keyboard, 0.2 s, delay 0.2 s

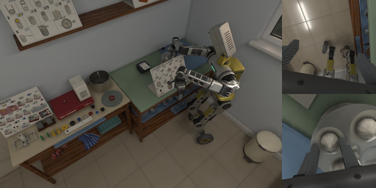R 328 1204 1557, 0 100 0, -100 0 9, 38. L 248 989 843, 0 100 0, -12 0 99, 110. Base. Camera 2154, -2 76 64, 100 3 0

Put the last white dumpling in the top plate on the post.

R> d26 r2 w12 k2 e8 j1
